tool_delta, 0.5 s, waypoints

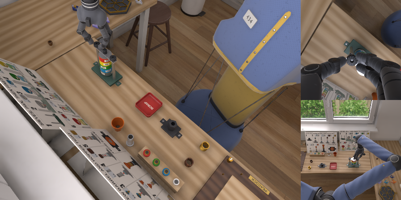R -158 705 700, 1 100 1, 99 -1 -17, 22, tips 0 -22 176, 15 21 177, -15 24 178. Base. Camera 1621, 9 85 51, 99 -11 0

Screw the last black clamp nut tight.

R498501502500500392499t500501500i500500500m500500500
